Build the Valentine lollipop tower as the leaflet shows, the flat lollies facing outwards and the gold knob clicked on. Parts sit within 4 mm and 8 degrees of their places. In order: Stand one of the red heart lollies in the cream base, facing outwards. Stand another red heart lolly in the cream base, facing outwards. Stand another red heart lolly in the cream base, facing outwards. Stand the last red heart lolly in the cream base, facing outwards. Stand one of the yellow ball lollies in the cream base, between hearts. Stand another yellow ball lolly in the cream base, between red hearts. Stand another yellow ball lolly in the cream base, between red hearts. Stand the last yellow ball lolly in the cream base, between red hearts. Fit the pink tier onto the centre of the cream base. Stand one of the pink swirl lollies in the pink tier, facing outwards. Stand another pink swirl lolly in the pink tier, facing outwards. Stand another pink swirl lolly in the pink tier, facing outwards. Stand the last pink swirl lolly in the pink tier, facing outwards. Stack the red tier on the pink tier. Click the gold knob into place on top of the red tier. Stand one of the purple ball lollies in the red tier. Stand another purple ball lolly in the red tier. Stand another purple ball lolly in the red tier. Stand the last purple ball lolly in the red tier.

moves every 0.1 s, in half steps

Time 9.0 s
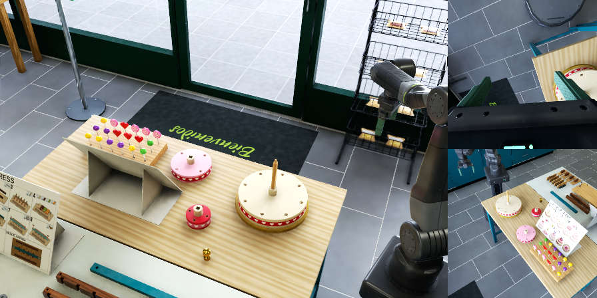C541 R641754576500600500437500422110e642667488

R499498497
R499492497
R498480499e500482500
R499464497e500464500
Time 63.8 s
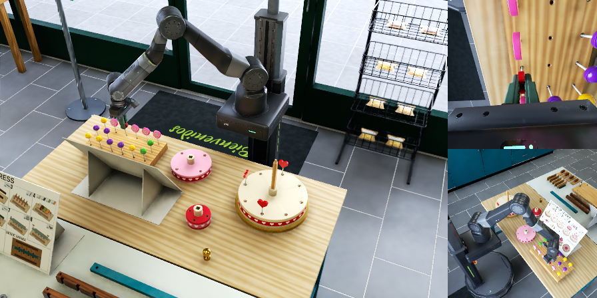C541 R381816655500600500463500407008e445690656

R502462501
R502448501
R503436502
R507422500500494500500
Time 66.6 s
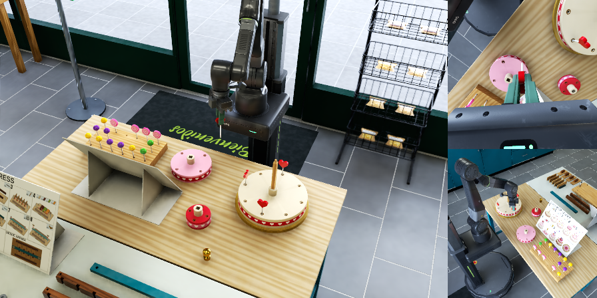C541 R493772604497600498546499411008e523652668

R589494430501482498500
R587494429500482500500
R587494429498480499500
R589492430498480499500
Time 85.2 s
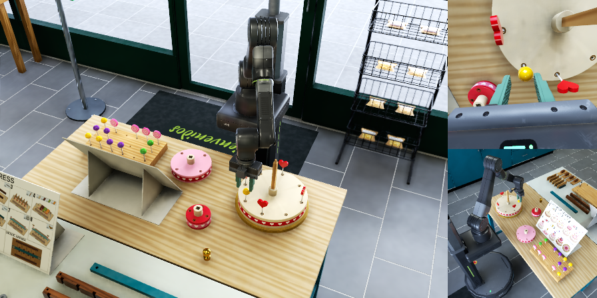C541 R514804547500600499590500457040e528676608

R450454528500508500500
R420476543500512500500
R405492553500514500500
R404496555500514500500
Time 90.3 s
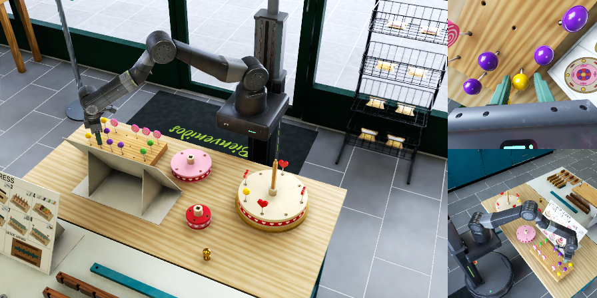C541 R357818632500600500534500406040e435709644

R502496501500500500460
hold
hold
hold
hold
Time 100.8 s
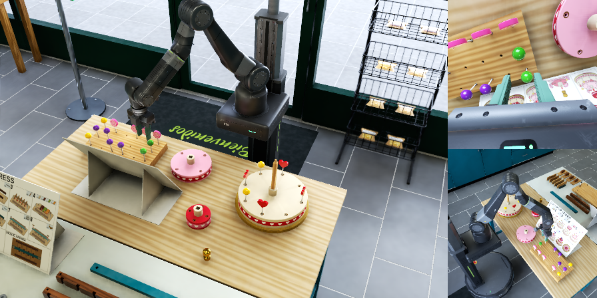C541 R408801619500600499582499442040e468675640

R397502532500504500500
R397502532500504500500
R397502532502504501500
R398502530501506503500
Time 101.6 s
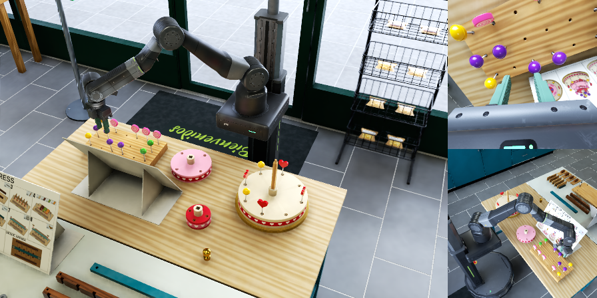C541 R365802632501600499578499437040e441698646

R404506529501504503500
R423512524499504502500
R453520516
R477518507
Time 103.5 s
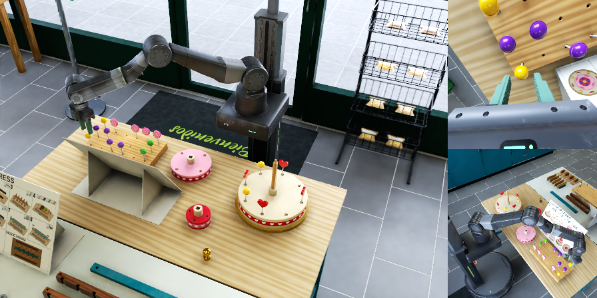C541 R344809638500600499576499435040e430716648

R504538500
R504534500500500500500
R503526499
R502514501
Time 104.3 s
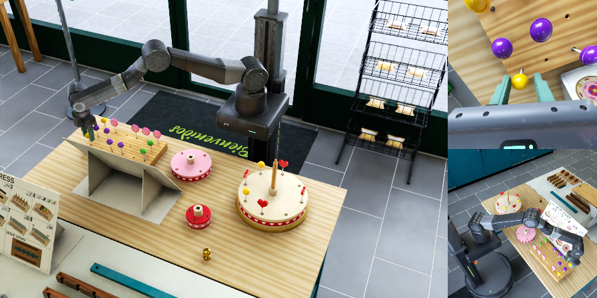C541 R345818638500600500576500435040e429720647

hold
hold
R502494501
R502480501
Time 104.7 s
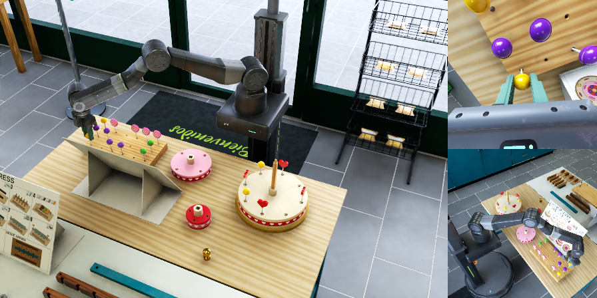C541 R345817637501600500576500435027e429720647

R502464501
R502448501
R505438499
R516424493502498501500
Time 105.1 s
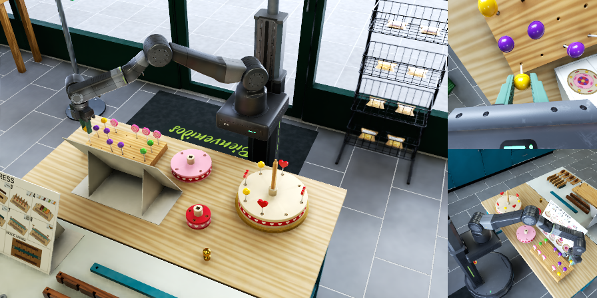C541 R345808637500600500576500435027e431715648

R531418488
R551418477500498500500
R569430467500496500500
R583448459
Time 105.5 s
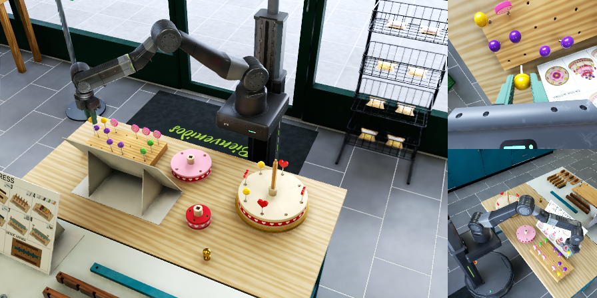C541 R357790631500600501578501437027e441699646

R593468453501496498500
R599484452
R599490452498496499500
R599492452
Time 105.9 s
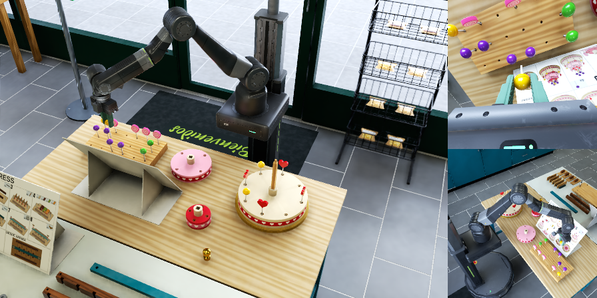C541 R377787620500600500579500439027e454685643

R600494453500498500500
R600496450501496498500
R600494450
R600494450500496500500
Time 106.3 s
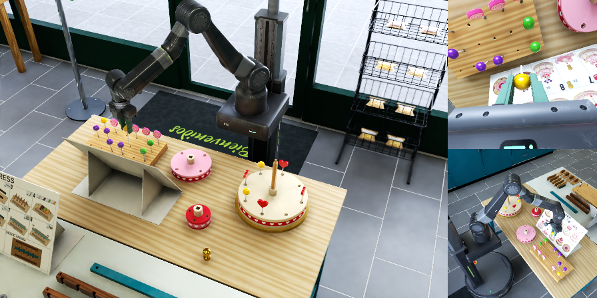C541 R399786609500600501581500441027e468676639

R600494450
R599494452498496499500
R599494452
R599494452501496498500
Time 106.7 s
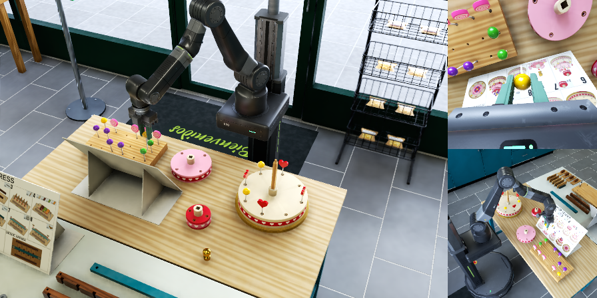C541 R420785598500600501582500443027e481670636

R600494450
R600496450498498499500
R599496452498496499500
R599494452
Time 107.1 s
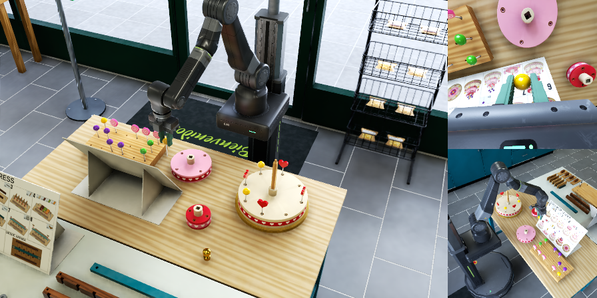C541 R441784587500600501584500445027e492666634

R600494450500496500500
R600494450
R599494452498496499500
R598496454
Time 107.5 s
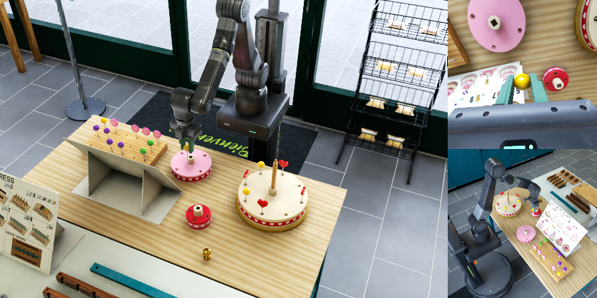C541 R462784576500600501585501447027e503664632

R599496452499496497500
R597494451
R597494451500498500500
R597496451500496500500
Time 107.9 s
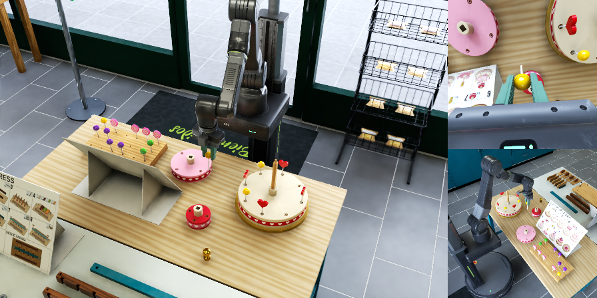C541 R484783565500600501586501449027e513664628

R599496452
R598494454499496497500
R596494453
R597496451498496499500
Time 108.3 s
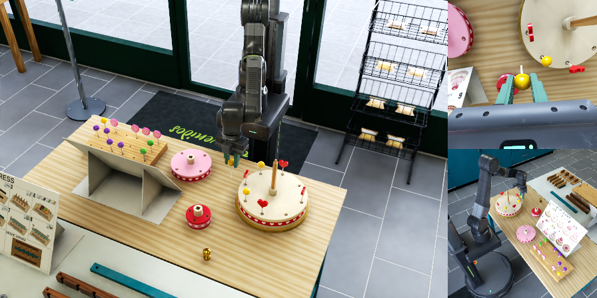C541 R505782554500600501587500451027e522665624

R597496451
R598496454500496500500
R596494453
R596496453499496497500
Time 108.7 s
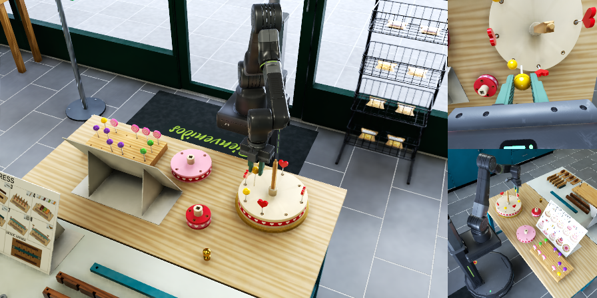C541 R523781544499600501588501453027e531669619

R596498453
R596504453498498499500
R592514455500496500500
R575540464
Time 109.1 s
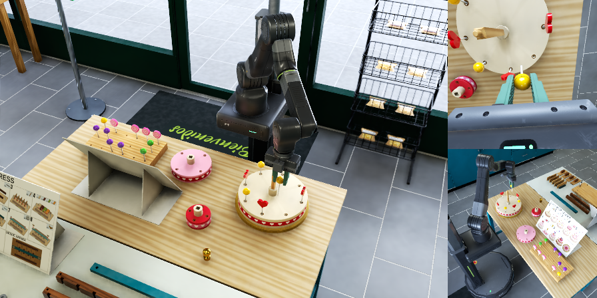C541 R547784532500600502590501456027e541675611

R556560473498498499500
R532556486498498499500
R514542497
R503520499
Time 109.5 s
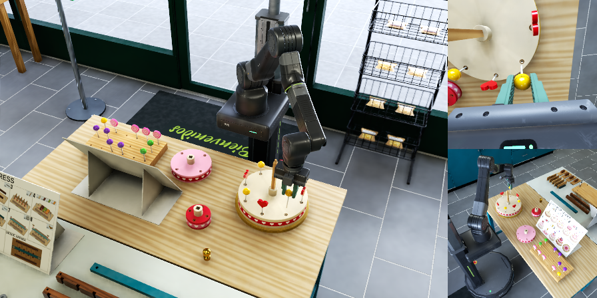C541 R553795529500600501590501457027e547683604

R499506502
hold
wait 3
R496498502
R495498504
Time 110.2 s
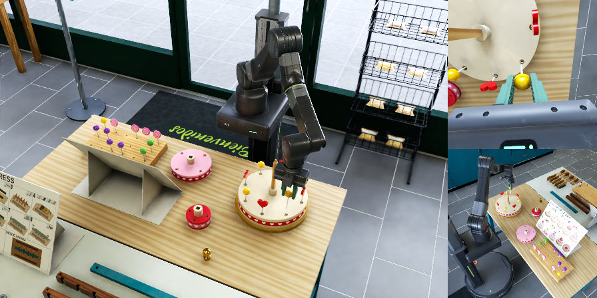C541 R553796529500600501590500457027e547683604

hold
hold
hold
R498512503498500496500
R498524503497500493500
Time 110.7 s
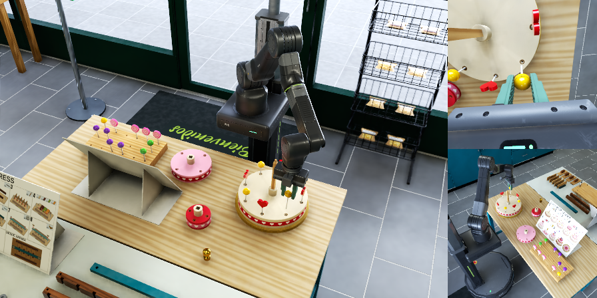C541 R552797529501600501590499457027e546683604

R498528503
R501526503498500496500
R501524503
R499522502
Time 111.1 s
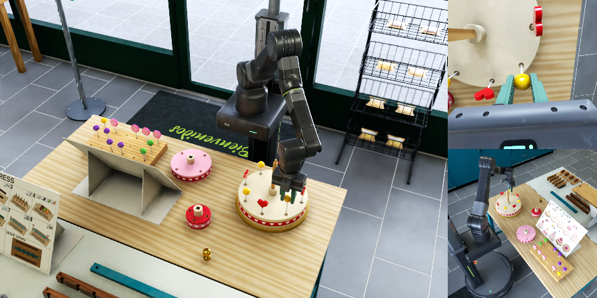C541 R552803530504600499590496457027e546685602

R498524503
R501524503
R501522503
R498520503
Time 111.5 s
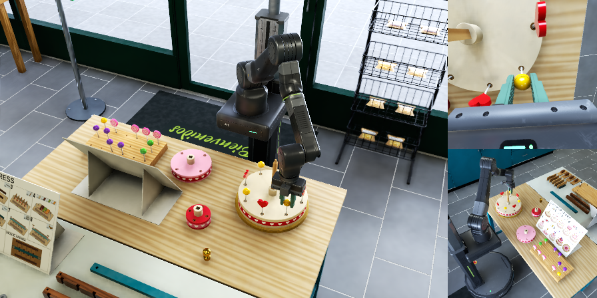C541 R552808530504600499590496457027e547688599

R498512503
hold
R499498502
hold
R499498502500500500513
hold
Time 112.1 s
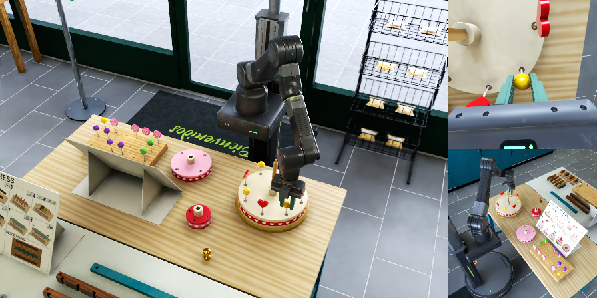C541 R552810530504600499590496457027e547689598

hold
hold
hold
hold
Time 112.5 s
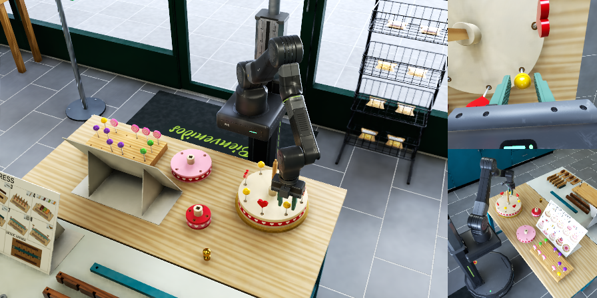C541 R552810530504600499590496457040e547689598

R499496502
R499482502
R498464503
R493446508
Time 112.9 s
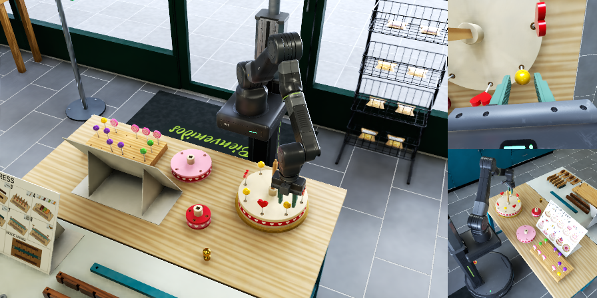C541 R552807529504600499590496457040e547687600

R481440516500502500500
R452454534500506500500
R424474553500510500500
R412490561502510501500
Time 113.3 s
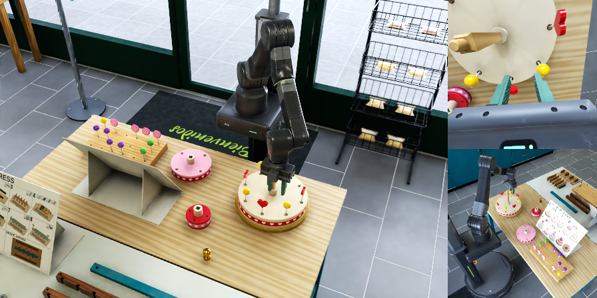C541 R540797538504600499588496452040e541678607

R411496563501510503500
R411500563499510502500
R411500563500510500500
R410500565502510501500
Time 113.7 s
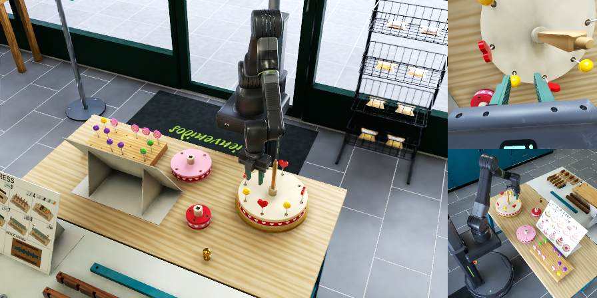C541 R521797551504600499584496446040e531672614

R410502565502510501500
R411502563502510501500
R409500562499510502500
R411500563499510502500
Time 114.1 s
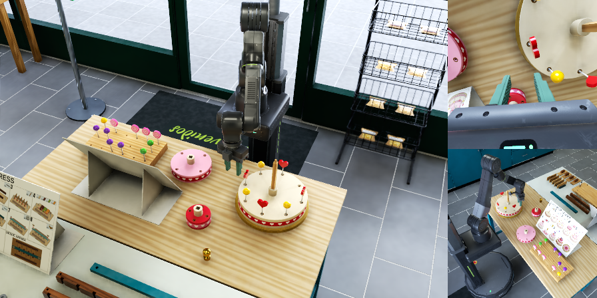C541 R501798565503600499580497440040e521668620

R410502565502510501500
R411502563502510501500
R411502563501510503500
R411502563501510503500
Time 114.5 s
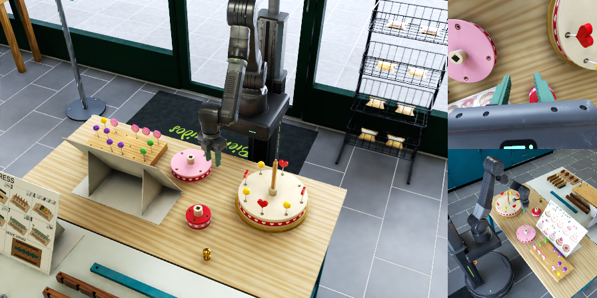C541 R482799578503600499575497434040e511666625

R411502563501510503500
R411500563502510501500
R411500563502510501500
R412502561501510503500
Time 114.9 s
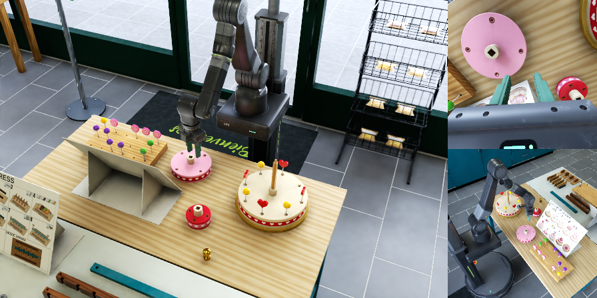C541 R462799592502600499570498428040e501665630

R412502561501510503500
R411502563500510500500
R411502563500510500500
R412502561501510503500
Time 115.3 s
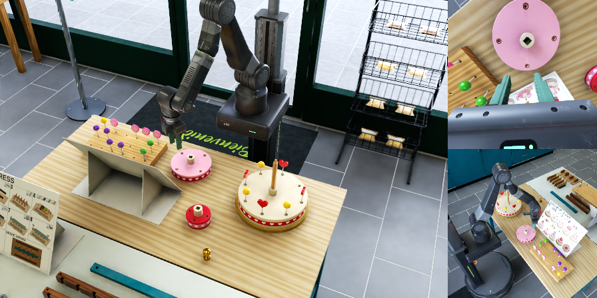C541 R443800605502600499564498423040e490666635

R412502561501510503500
R412502561502510501500
R412502561502510501500
R412502561501510503500
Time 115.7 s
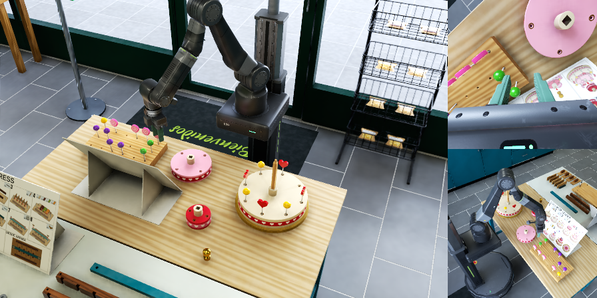C541 R423801618502600499558498418040e478669640

R412502561501510503500
R414502562502510501500
R414500562502510501500
R414500562501510503500
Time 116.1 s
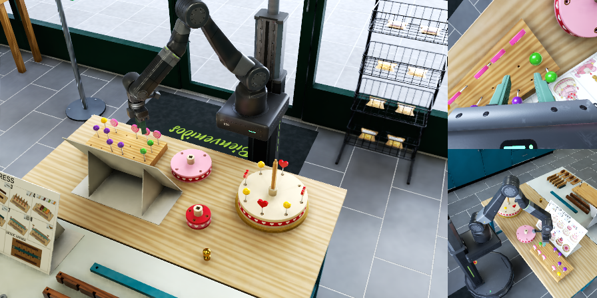C541 R404801632501600499552499414040e466674645

R414502562501510503500
R412502561501510503500
R412500561502510501500
R415500561502510501500
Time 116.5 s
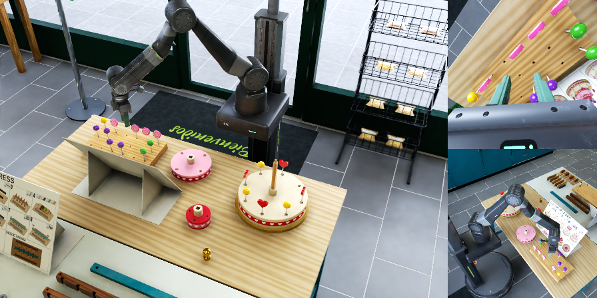C541 R384802645501600500545500411040e455681652

R415502561501510503500
R414502562501510503500
R414502562499510502500
R417504560500510500500
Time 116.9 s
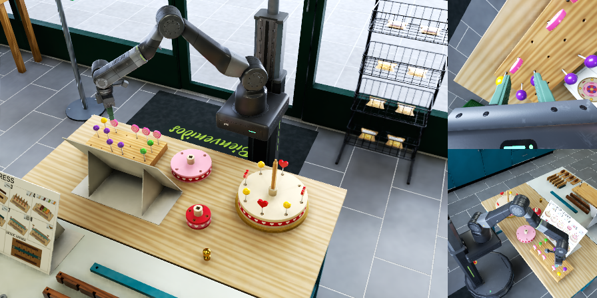C541 R365803659500600500538499408040e444690658

R426508554502510501500
R448516536501506503500
R471520522501504503500
R489512510
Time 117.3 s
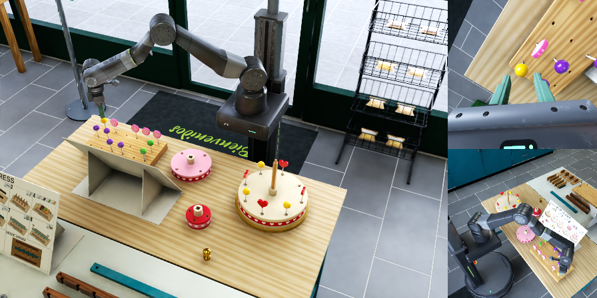C541 R355806666500600500534500406040e435700662

hold
hold
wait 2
R504500500
R505500499
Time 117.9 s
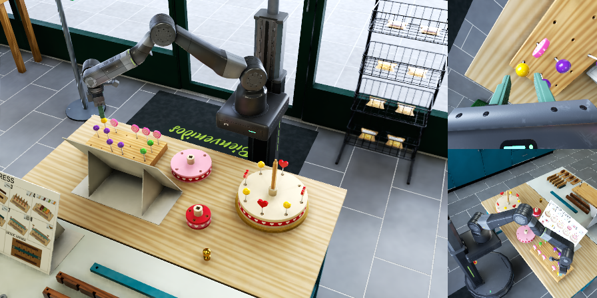C541 R355807666500600501534501406040e435701663

R505498499
hold
hold
R503510499498500499500
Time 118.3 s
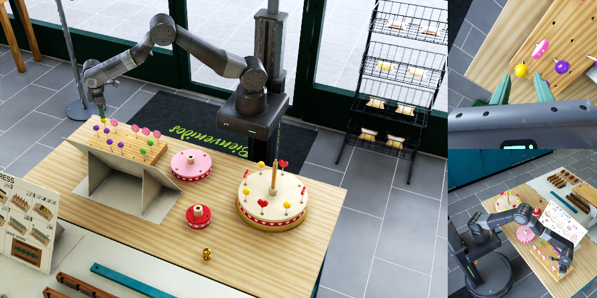C541 R355807666500600501534501406040e435700662

R504524500
R504534500
R503536499
R503534499500500500500
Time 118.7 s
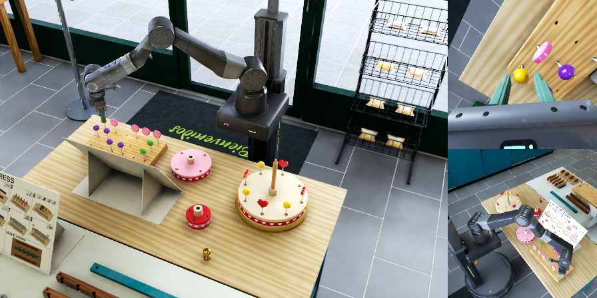C541 R356813665500600500534500406040e433704662

R504528500
R502514501
hold
hold
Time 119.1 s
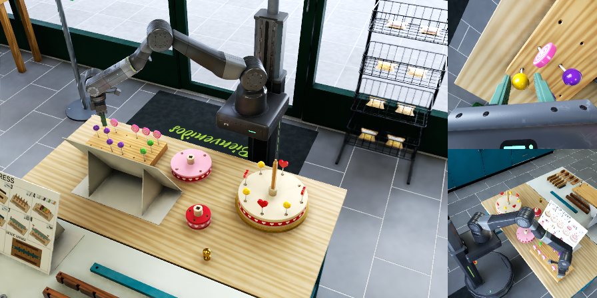C541 R356818665500600500534500406040e432706662

R504498500500500500460
hold
hold
hold
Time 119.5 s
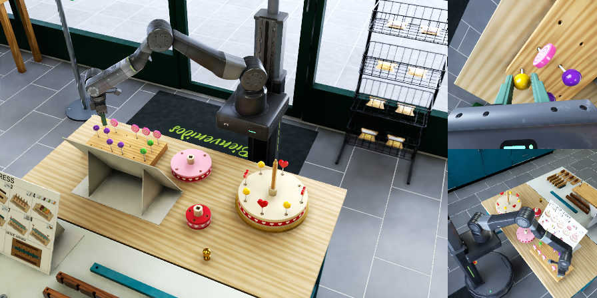C541 R356818665500600500534500406027e432706662

hold
hold
R502494501
R502480501
R502464501
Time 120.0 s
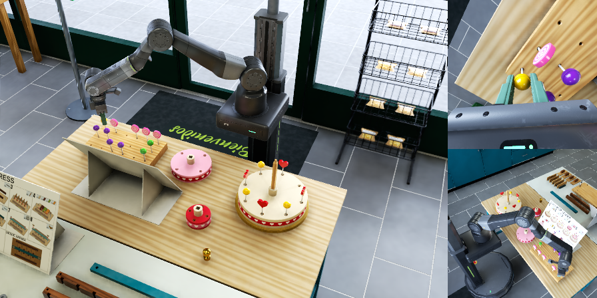C541 R356817665501600500534500406027e432705662

R502448501
R502438501
R504424500500496500500
R511414497500494500500
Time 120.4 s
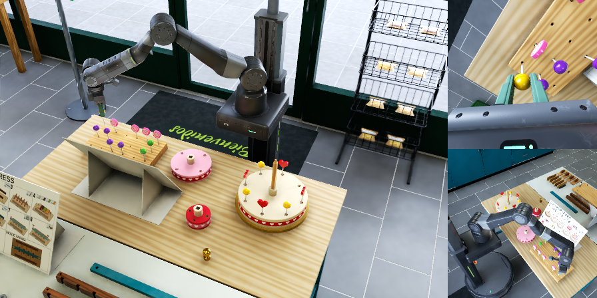C541 R356803665500600500535500406027e436699663

R525406489500492500500
R544408482500490500500
R566426472500490500500
R583448463500490500500
